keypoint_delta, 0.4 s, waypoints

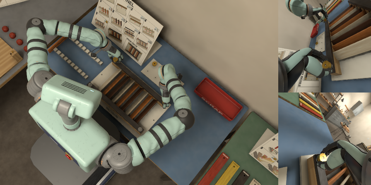R 210 1395 419, 0 100 0, -1 0 -100, 21, tips 12 22 104, 20 56 105, 5 56 105. L -63 1396 663, -1 100 0, -97 -1 25, 19, tips 14 -23 104, 20 -55 105, 6 -56 105. Base. Camera 2305, 5 95 32, 100 -5 0

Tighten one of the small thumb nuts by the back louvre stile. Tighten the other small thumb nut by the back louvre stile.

R500500499518501476482501527t502516495i499495498m500494498 L500500501530500512475499487t497486496i498506498m500507498 B500500500
